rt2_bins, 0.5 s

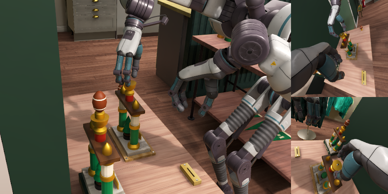R 739 85 283, -1 3 -100, 74 67 1, 56, tips 21 19 153, 33 96 154, 9 96 154. L 657 360 295, 0 -1 -100, -57 82 0, 37, tips 21 -29 153, 33 -87 154, 9 -87 155. Base. Camera 1096 944 698, -39 -79 -47, -91 41 6

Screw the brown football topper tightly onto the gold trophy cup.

0 114 80 130 127 127 106 134 128 128 128 128 128 128 128 128 128 128 128 128 128 128 128 174 128 128 128 128 128 128 128 128 128 128 128 128
